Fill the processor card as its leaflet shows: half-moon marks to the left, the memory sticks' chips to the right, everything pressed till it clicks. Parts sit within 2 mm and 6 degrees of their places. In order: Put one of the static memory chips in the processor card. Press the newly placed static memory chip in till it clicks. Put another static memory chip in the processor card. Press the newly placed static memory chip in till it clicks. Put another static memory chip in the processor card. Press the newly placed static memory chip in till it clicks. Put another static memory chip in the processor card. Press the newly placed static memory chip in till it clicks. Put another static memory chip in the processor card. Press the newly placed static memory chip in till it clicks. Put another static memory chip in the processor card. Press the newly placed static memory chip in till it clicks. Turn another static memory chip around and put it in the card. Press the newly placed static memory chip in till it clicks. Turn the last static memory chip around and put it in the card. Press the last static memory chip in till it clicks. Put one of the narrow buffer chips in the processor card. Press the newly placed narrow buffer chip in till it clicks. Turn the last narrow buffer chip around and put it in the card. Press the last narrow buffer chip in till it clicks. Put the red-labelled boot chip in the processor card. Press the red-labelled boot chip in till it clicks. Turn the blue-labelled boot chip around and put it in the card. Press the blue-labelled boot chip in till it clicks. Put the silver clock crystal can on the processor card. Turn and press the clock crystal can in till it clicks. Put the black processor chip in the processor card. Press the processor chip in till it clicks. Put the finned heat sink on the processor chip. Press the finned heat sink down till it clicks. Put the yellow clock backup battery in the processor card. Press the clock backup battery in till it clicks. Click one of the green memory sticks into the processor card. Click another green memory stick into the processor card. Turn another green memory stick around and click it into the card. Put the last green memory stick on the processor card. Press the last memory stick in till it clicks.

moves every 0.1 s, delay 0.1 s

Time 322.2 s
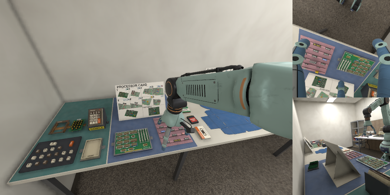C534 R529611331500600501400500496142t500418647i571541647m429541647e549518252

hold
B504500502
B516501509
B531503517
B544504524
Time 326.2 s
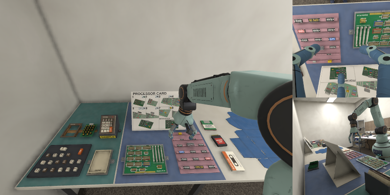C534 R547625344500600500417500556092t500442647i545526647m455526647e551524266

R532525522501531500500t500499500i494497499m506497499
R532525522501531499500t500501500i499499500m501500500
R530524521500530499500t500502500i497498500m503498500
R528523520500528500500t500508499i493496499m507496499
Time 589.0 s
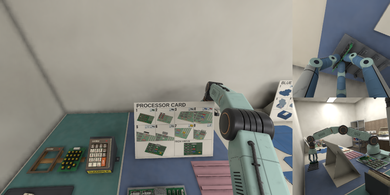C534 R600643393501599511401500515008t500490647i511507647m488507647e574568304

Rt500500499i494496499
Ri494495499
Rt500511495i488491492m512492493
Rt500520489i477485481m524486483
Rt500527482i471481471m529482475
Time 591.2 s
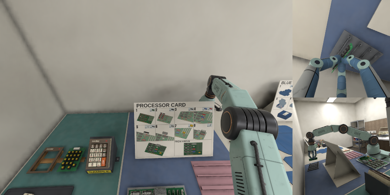C534 R600631393501599511401500515000t500492646i504505646m494505644e574565303

R487445494502495501500
R482440491503495501500i475481476
R477440490503496501500
R473443488503497501500
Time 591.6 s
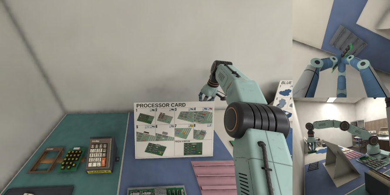C535 R594608390500599514400499508000t500492646i504505646m494505644e571557299

R470446486503500501500
R467449484504502501500
R466455485504504501500
R469462486503505501500t500526482i476480476
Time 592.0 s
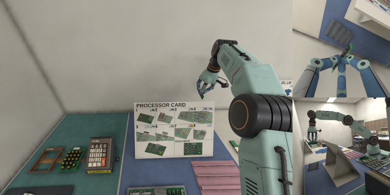C534 R581584384499598520400497507000t500492646i504505646m494505644e565544290

R474471488502504501500
R480480491502503501500
R487487494501503501500
R493493497
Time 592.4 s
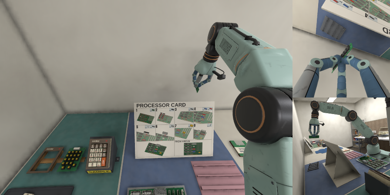C534 R569570379499597524401496513000t500492646i504505646m494505644e559537283

hold
R499500500
R500500500
hold
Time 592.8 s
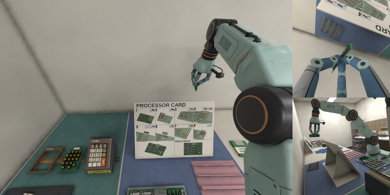C534 R567568378499597524401495515000t500492646i504505646m494505644e558536282

Ri477480477 B499500500
B490500500
B476500501
R500498496501500500500 B461500502
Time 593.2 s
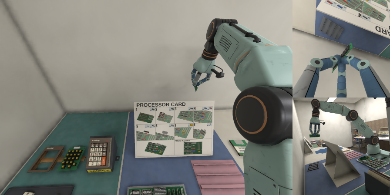C535 R567569378499597524401495515000t500492646i504505646m494505644e559536282

B451500503
B449500503
B454499502
B466499501
